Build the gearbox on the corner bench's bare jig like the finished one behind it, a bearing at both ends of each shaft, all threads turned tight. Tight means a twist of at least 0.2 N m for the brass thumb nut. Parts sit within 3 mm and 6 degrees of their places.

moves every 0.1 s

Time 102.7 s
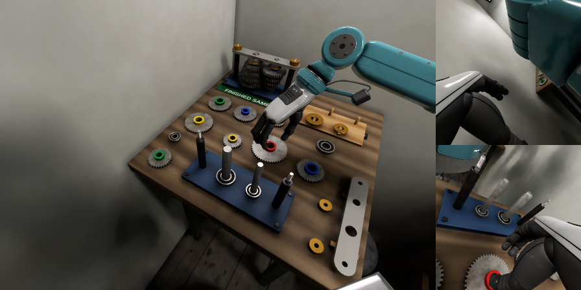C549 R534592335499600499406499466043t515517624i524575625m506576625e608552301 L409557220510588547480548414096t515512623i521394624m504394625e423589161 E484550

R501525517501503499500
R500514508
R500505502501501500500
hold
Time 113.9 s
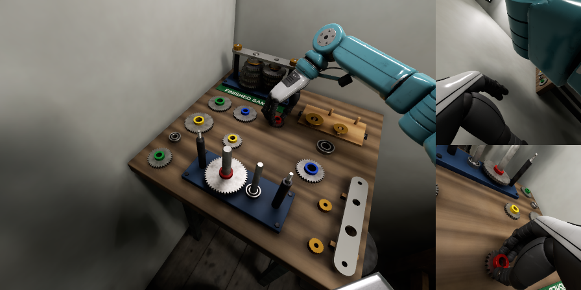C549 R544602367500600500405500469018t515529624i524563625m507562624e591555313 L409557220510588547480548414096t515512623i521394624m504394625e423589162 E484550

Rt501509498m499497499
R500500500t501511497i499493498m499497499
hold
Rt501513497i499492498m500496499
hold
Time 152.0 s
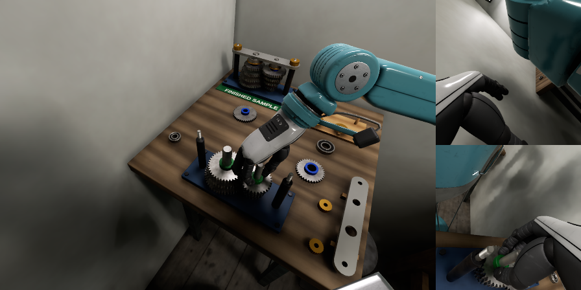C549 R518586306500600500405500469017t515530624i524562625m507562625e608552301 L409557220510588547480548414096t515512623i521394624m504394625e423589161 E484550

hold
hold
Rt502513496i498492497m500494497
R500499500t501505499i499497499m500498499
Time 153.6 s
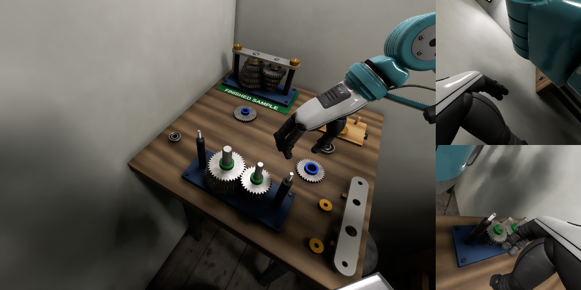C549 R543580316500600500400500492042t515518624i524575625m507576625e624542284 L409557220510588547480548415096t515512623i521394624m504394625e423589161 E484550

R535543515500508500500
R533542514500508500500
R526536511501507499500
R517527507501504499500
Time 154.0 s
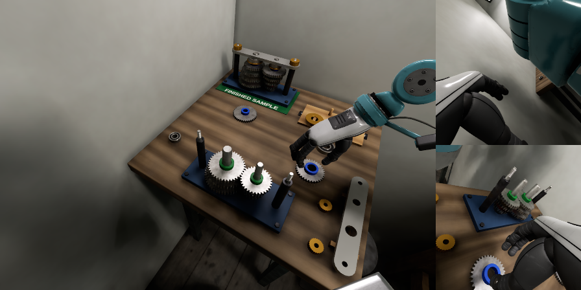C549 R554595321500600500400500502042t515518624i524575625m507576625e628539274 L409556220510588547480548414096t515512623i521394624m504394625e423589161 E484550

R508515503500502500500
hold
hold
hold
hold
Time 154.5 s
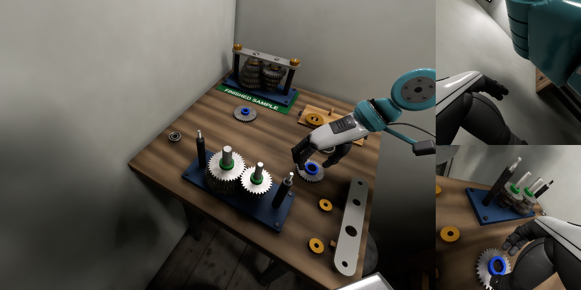C549 R556599322500600500400500503042t515518624i524575625m507576625e629538274 L409557220510588547480548414096t515512623i521394624m504394625e423589161 E484550

R500504501t500502500i500498500m500497500
R500508501t501505500m500498500
R500509500t500502500
R499508500t501505500i500498500m500498500
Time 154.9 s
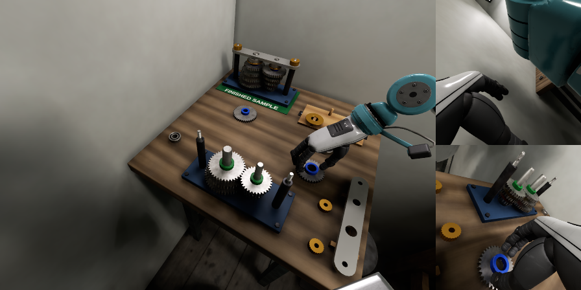C549 R556602322500600500400500503037t515521624i524574625m507574625e628539274 L409557220510588547480548414096t515512623i521394624m504394625e423589161 E484550

R499505500t500499500i500499500m500499500
hold
Ri500501500
hold
Rt500501500i500498500m500498500
Rt500504500i500496500m500495500
hold
Ri500496500m500495500
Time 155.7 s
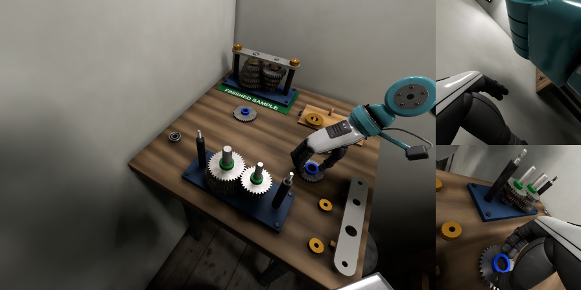C549 R556602322500600500400500503032t515522624i524570625m507569625e628540274 L409557220510588547480548414096t515512623i521394624m504394625e423589161 E484550

Rt500499500i500496500m500495500
R500501500i500496500
Ri500496500m500495500
Ri500496500m500495500
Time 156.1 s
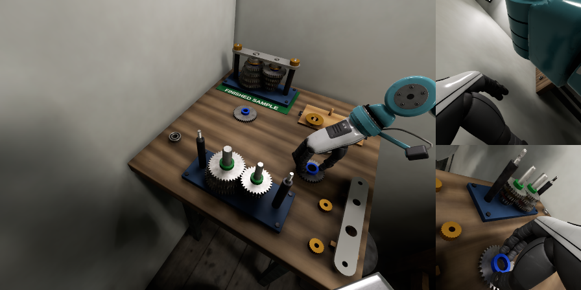C549 R556602322500600500400500503028t515522624i524565625m507564625e628540274 L409557220510588547480548414096t515512623i521394624m504394625e423589161 E484550

Ri500496500m499500500
Ri500495500m500501500
Ri500495500
Rt500506499i500499499m500497499
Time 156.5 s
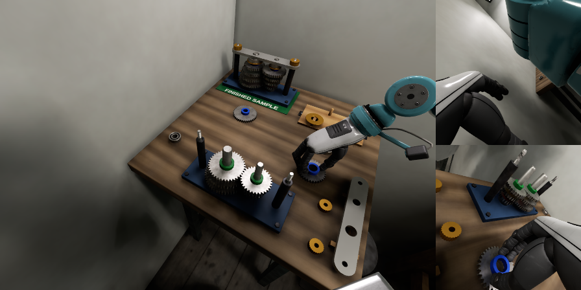C549 R556602322500600500400500503028t515520624i524561626m507564625e628539274 L409557220510588547480548414096t515512623i521394624m504394625e423589161 E484550

Rt501514498i499496498m500493498
Rt502522495i499493497m499490496
Rt502521495i498491497
Rt502521495i498490497m499490496
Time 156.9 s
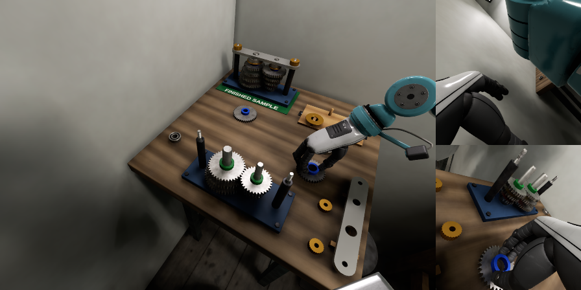C549 R556602322500600500400500504023t515523624i524562625m506562625e628539274 L409557220510588547480548414096t515512623i521394624m504394625e423589161 E484550

hold
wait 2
R500500500
R500499500
R500497500
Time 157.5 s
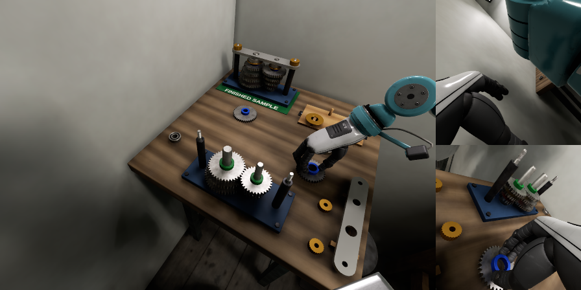C549 R556602322500600500400500503023t516524624i523562625m506562625e628539274 L409557220510588547480548414096t515512623i521394624m504394625e423589161 E484550

R499494500t500517496i499491498m500491497
R495486500t500514497i499492498m500492497
R489477499t500517496i499491497m500491496
R476468497t501515496i499493497m500492496
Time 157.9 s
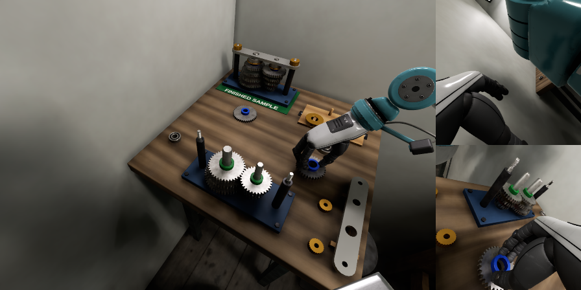C549 R554597322500600500400500504023t515523624i524561625m506562625e628539275 L409556220510588547480548414096t515512623i521394624m504394625e423589161 E484550

R466463495m500492497
R461461495t502517496i499492498m499491497
R460461495t502520495i498491497m499490496e481508533
R461462495e478504535
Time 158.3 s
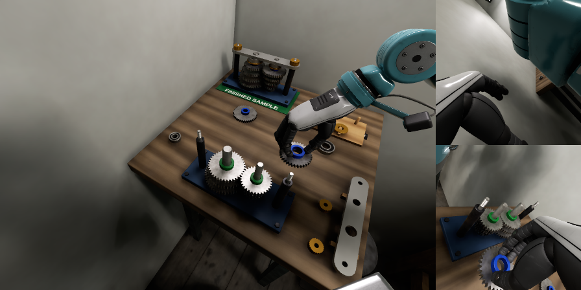C549 R539581320500600500400500503023t515523624i524561625m506562625e623543286 L409557220510588547480548414096t515512623i521394624m504394625e423589161 E484550

R460462495t502520495
R458466494
R455471494
R452484493
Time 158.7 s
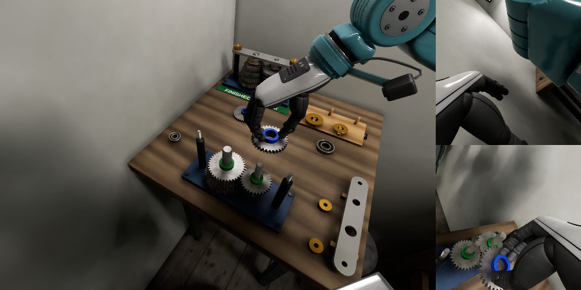C549 R523568318500600500400500503023t515523624i523561625m506562625e609544302 L409557220510588547480548414096t515512623i521394624m504394625e423589162 E484550

R451498493
R461509495
R474513497e481504512
R488509498
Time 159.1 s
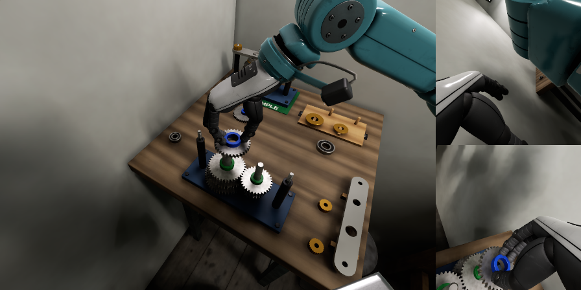C549 R504569315500600499400501504023t515523624i523561625m506562625e595545312 L409557220510588547480548414096t515512623i521394624m504394625e423589161 E484550

R496503499
hold
hold
R501505500
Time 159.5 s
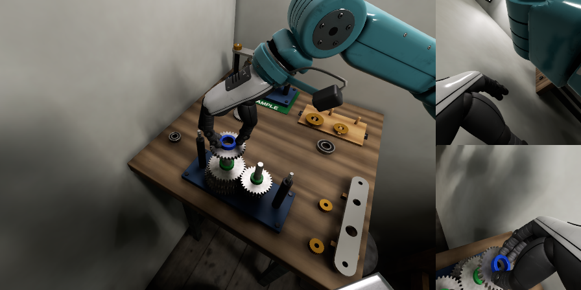C549 R503569315500600500400500504023t515523624i523561625m506562625e594545313 L409556220510588547480548414096t515512623i521394624m504394625e423589161 E484550

R500511500
R500518500
R500522500
R500523500
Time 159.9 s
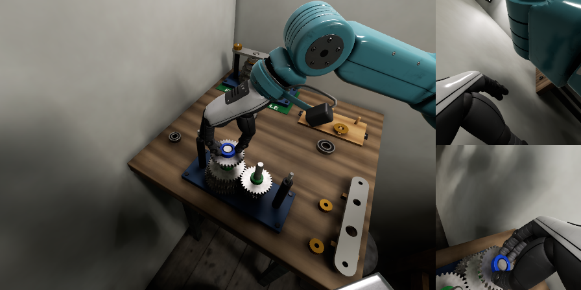C549 R503577315500600500400500504023t515523624i523561625m506562625e596549312 L409556220510588547480548414096t515512623i521394624m504394625e423589161 E484550

R500519500
R500511500
hold
hold
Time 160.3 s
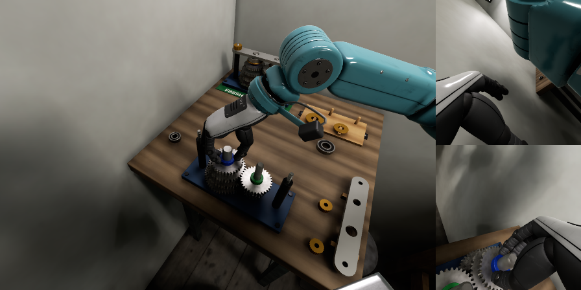C549 R503582315500600500400500504023t515523624i523561625m506562625e596552311 L409556220510588547480548414096t515512623i521394624m504394625e423589161 E484550

hold
Rt501510498i499496499m500495498
Rt499500500i500499500m500499500
R500498500t500499500i500501500m500501500
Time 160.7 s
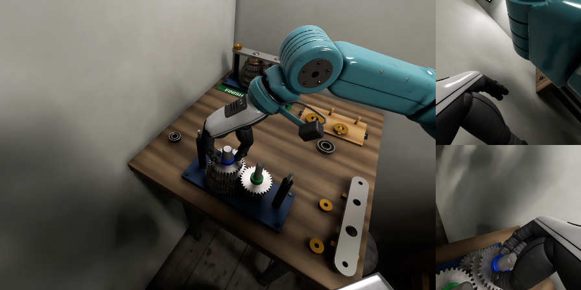C549 R503582315500600500400500504025t515522625i523562625m506562626e596552311 L409556220510588547480548414096t515512623i521394624m504394625e423589161 E484550

R500496500t500499500i500502500m500502500
R500486500t500499500i500502500m500502500
R501474501t500498500i500503500m500503500
R503465509t500495500i500509500m500510500
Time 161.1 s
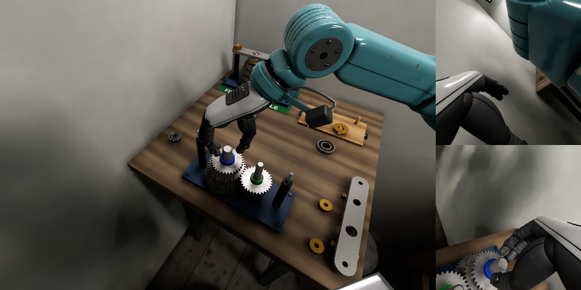C549 R503576315500600500400500504029t515520625i523564625m506565626e596549312 L409556220510588547480548414096t515512623i521394624m504394625e423589161 E484550

R505466520t500498500
R509487534t500501500
R513511544i500503500
R515525549e503508497
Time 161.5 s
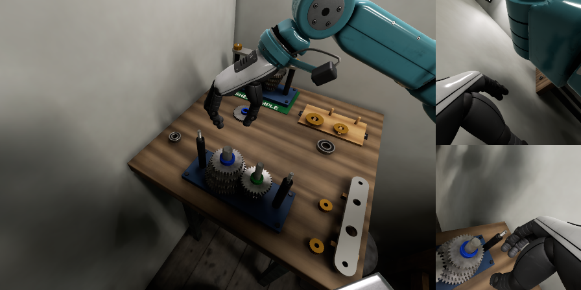C549 R508571331500600499400500503038t515520624i523573625m506574626e595547312 L409556220510588547480548414096t515512623i521394624m504394625e423589161 E484550

R514527549
R513527548501500500500
R513528547
R514527548
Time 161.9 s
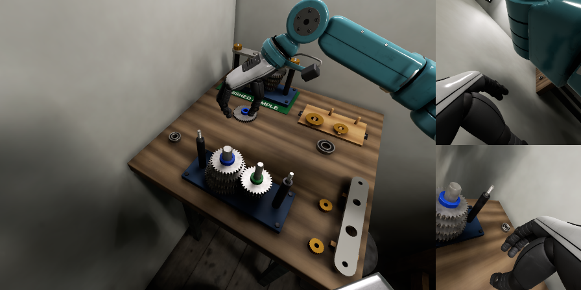C549 R513583352500600499400500503038t515520624i523573625m506574626e593551312 L409556220510588547480548414096t515512623i521394624m504394625e423589161 E484550

R514527548
R514527548
R513527546
R510524536
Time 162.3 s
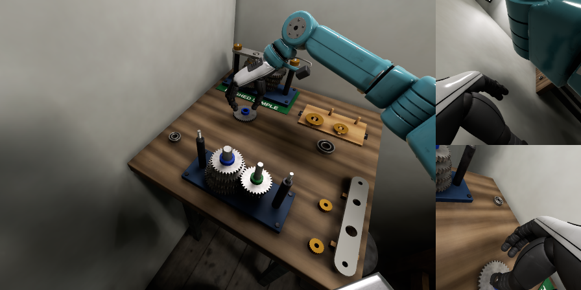C549 R519595371500600499400500503038t515520625i523573625m506574626e585555316 L409556220510588547480548414096t515512623i521394624m504394625e423589161 E484550

R506519524
R503511513
hold
hold
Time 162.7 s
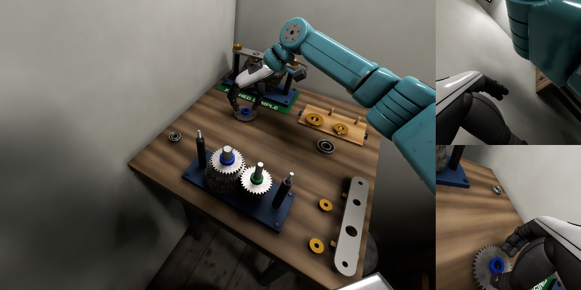C549 R520599376500600500400500503038t515520624i523573625m506574626e579556317 L409556220510588547480548414096t515512623i521394624m504394625e423589161 E484550

hold
R500504500t500503500i500497500m500497500
R500508500t500506499m500497499
R499509499t500503500m500498500
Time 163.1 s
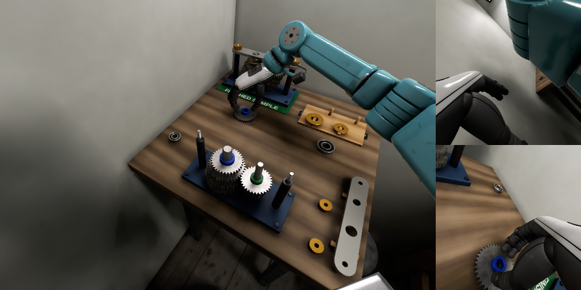C549 R520601376500600500400500503032t515524624i523571625m506571625e579556317 L409556220510588547480548414096t515512623i521394624m504394625e423589161 E484550

R499507499t500506499i500497499m500497499
R500505500t500499500i500499500m500499500
hold
Ri500501500
hold
Rt500500501i500498500m500498500
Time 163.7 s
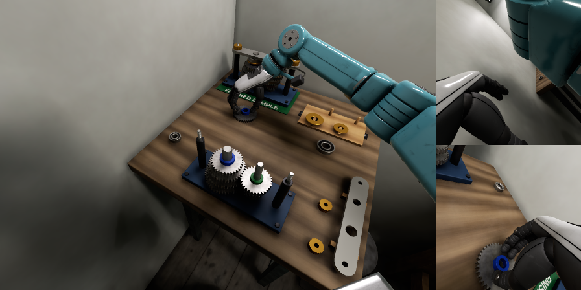C549 R520602376500600500400500503030t515524624i523570625m506570625e579557317 L409556220510588547480548414096t515512623i521394624m504394625e423589161 E484550

R500501500t500503500i500496500m500496500
Rt500504500m500496500
Rt500505500i500496500m500496500
Ri500496500m500496500
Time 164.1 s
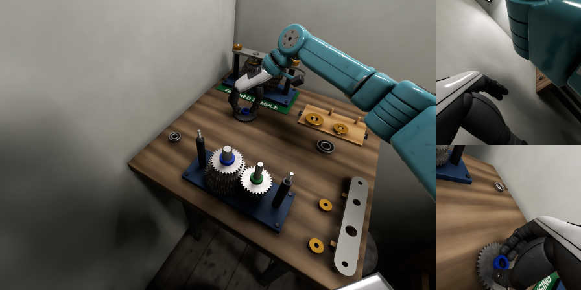C549 R520602376500600500400500503023t516527624i523565625m506565625e579557317 L409556220510588547480548414096t515512623i521394624m504394625e423589161 E484550

Rt500501500i500496500m500496500
Rt500499500i500496500m500496500
Ri500496500m500495500
Rt500506499i500499500m500499500
Rt501515497i499497499m500497498
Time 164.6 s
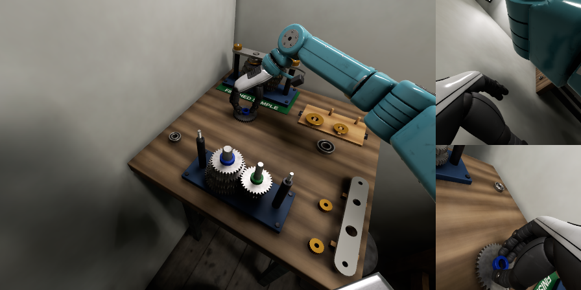C549 R520602376500600500400500503020t515526625i524561625m506561626e579557317 L409556220510588547480548414096t515512623i521394624m504394625e423589161 E484550

Rt502523493i499493497m500494496
Rt502522493i499491497m500491496
Rt502521493i499489496m499489496
hold
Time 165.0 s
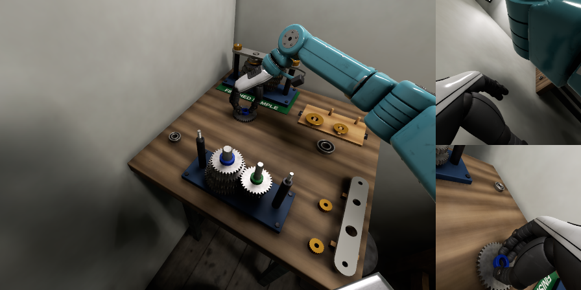C549 R520602376500600500400500503017t516530624i524562625m506562625e579557317 L409556220510588547480548414096t515512623i521394624m504394625e423589161 E484550

hold
hold
R500500500
R500499500
R500497500
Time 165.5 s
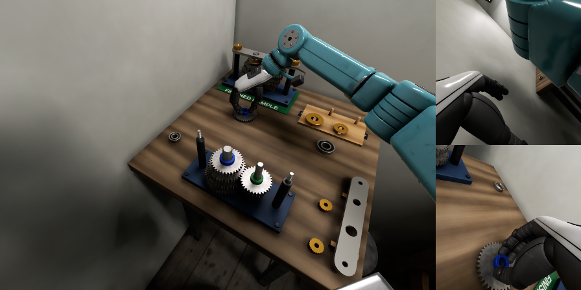C549 R520602376500600500400500503016t516530624i525561625m505561625e579557317 L409556220510588547480548414096t515512623i521394624m504394625e423589161 E484550

R500494499
R500486494500499500500e508492499
R500477486500498500500
R499469473500496500500
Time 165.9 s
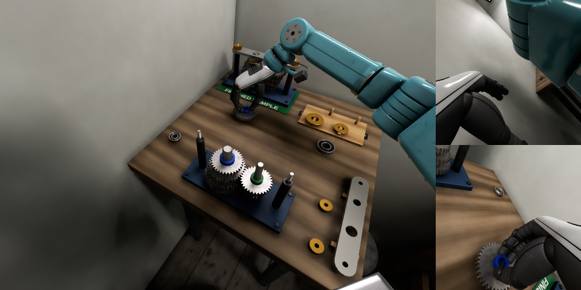C549 R520598374500600500400500502016t516530624i525561625m505560625e582555316 L409556220510588547480548414096t515512623i521394624m504394625e423589161 E484550

R499466462500494500500
R499466456500493500500
R499466454500493500500
R499466454499493500500
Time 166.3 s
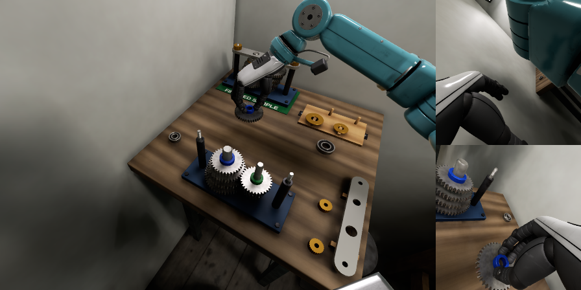C549 R520583356500600501400501493016t516530624i525561625m505560625e593551313 L409556220510588547480548414096t515512623i521394624m504394625e423589161 E484550

R499466455499493500500e516487493
R498466455499492501500e513487494
R498467453499492501500e512487494
R498473451499493500500
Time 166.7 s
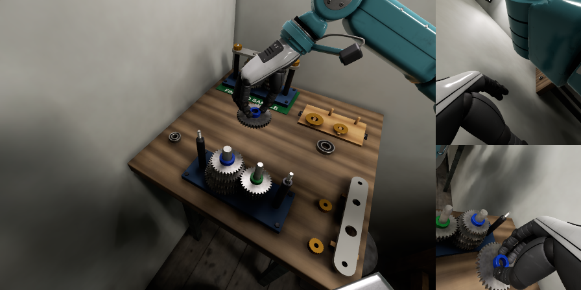C549 R519571339500600501401500483016t516530624i525561625m505560625e599547310 L409557220510588547480548414096t515512623i521394624m504394625e423589161 E484550

R499481448499493500500
R499494447499493500500
R499505448499493500500t501520493i497489496
R498511458499495500500
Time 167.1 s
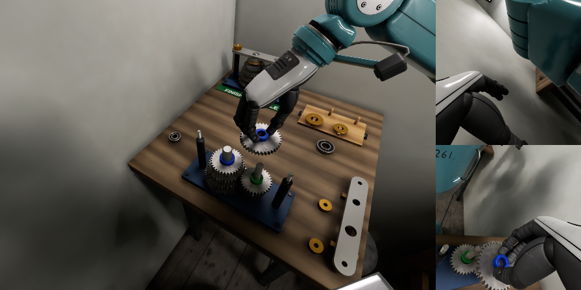C549 R519566314501600501404501472016t516530624i525561625m505560625e604545306 L409557220510588547480548414096t515512623i521394624m504394625e423589162 E484550

R499512471499496500500
R499507486
R499502496
hold
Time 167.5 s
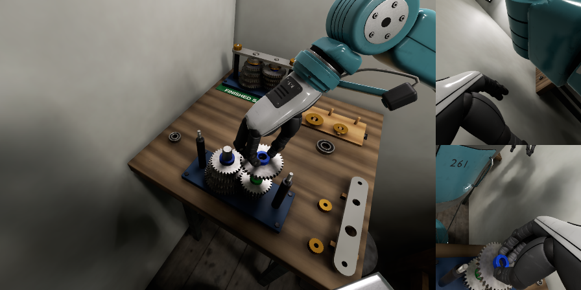C549 R519570306501600500405501469016t515530624i524562625m505560625e606547305 L409557220510588547480548414096t515512623i521394624m504394625e423589162 E484550

hold
R500504499
R500511499
R501518500
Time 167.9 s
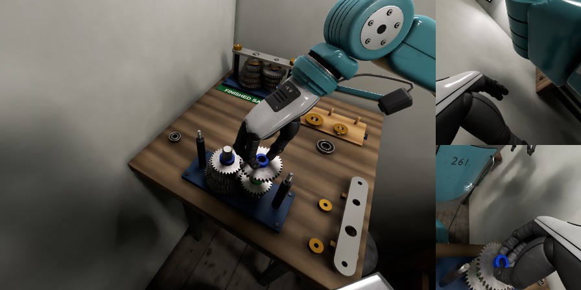C549 R519571306501600500405501469016t515530624i524562625m505560625e606548305 L409557220510588547480548414096t515512623i521394624m504394625e423589161 E484550

R501522500
R500522500e505505495
R500518500
R500510500
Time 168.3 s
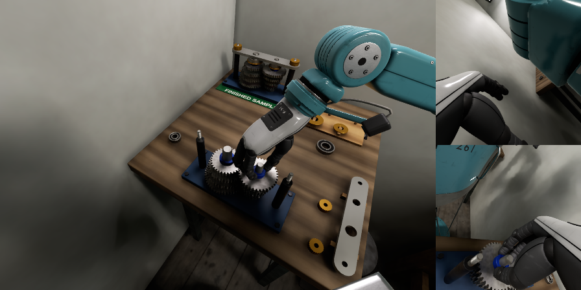C549 R519581306501600500405501469016t515530624i524562625m505560625e608550302 L409557220510588547480548414096t515512623i521394624m504394625e423589161 E484550

hold
hold
hold
Rt501510497i498494498m501495498
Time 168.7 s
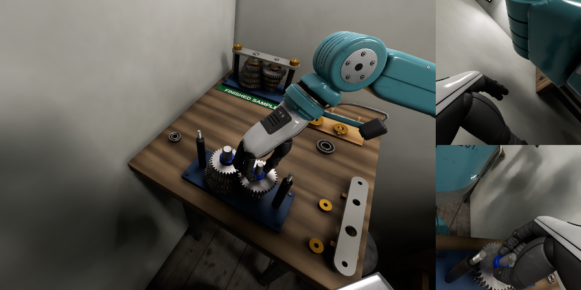C549 R519582306501600500405501469016t515530624i524562625m505560625e608551302 L409557220510588547480548414096t515512623i521394624m504394625e423589161 E484550

Rt500499500i500499500m500499500
Ri500501500m500501500
R500496500t500499500i500502500m499502500
R500485500t500499500i500502500m500502500
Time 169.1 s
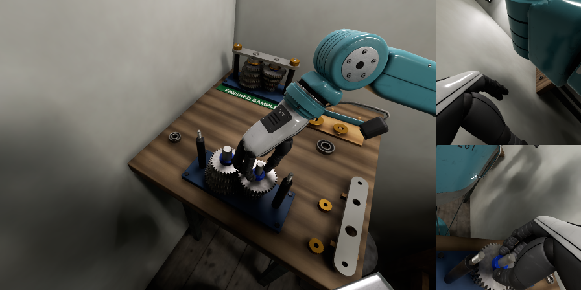C549 R519582306501600500405500469020t515528624i524563625m505562626e608551302 L409557220510588547480548414096t515512623i521394624m504394625e423589161 E484550

R502474502500501500500t500498500i500503500m500503500
R511470512500502501500t500492500i500508500m500510500
R521475524500503500500t500487500i500513500m501515500
R530491533500503500500t500483500i500517500m501518500
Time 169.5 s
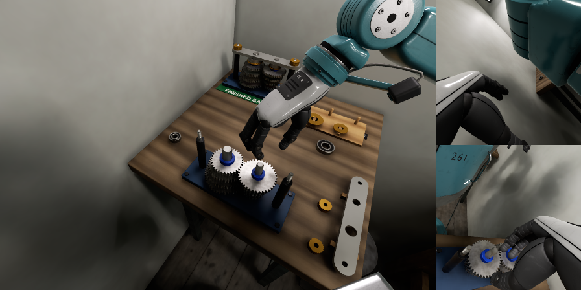C549 R525570313500600500404500472040t515519624i524574625m506574626e609546302 L409557220510588547480548414096t515512623i521394624m504394625e423589162 E484550

R534508539500503500500t500485500i500516500m501516500
R536517541500503500500
R536519541500503500500i499505500
R536519541501503500500
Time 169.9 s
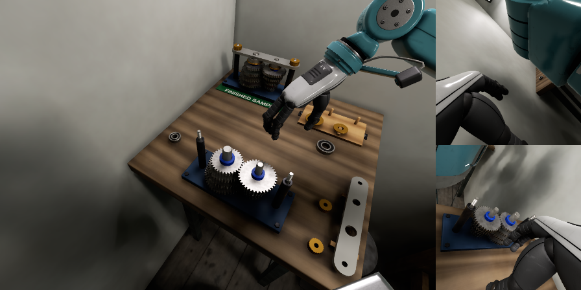C549 R538576328499600499403499476065t515507624i524587625m506587626e615547296 L409557220510588547480548415096t515512623i521394624m504394625e423589162 E484550

R536518541501503499500e503499497
R536518541501503499500
R536518541501503499500
R536519541500503499500
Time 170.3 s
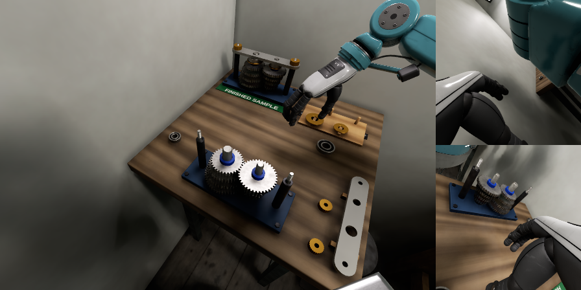C549 R556584348499600500402499480066t515506624i524587625m506587625e615548296 L409556220510588547480548415096t515512623i521394624m504394625e423589161 E484550

R535519540500503500500
R534521540501503500500
R532523538501503499500
R523525527
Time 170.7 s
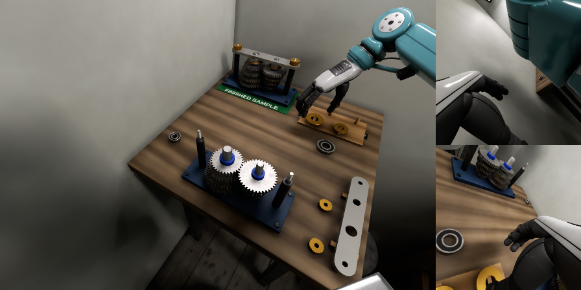C549 R570593364499600500401499485066t515506624i524587625m506587625e608551302 L409556220510588547480548414096t515512623i521394624m504394625e423589161 E484550

R512525515500502499500
R505516506
hold
hold
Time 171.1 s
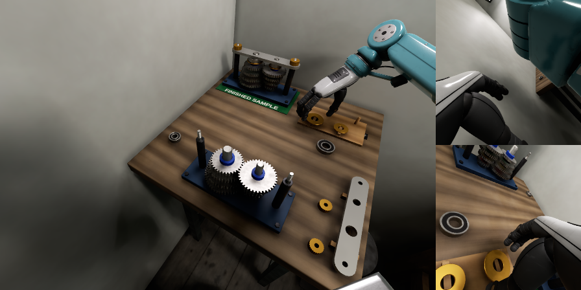C549 R572599366499600500401499486066t515506624i524587625m506587625e605553304 L409556220510588547480548414096t515512623i521394624m504394625e423589161 E484550

hold
hold
R499504500
R499507500
R499509500
